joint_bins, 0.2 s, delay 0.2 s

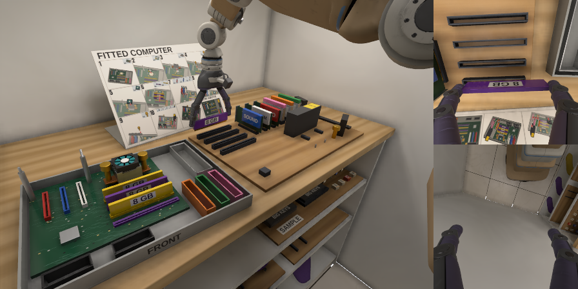R joints 153 4 -146 69 -85 72 35, 404 -243 380, 0 0 -100, 0 100 0, 126, tips 0 -74 146, 0 74 147. L joints -9 108 -26 64 -62 32 56, 197 729 84, 1 0 -100, -97 24 -1, 126, tips 0 72 147, 0 -71 147. Torso joints 478. Base. Camera -356 288 378, 70 53 -49, 61 -79 2

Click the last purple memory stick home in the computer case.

128 129 129 129 128 127 129 255 128 128 128 128 128 128 177 149 70 168 147 121 138 227 128 128 128 128 128 128 129 128 128 128
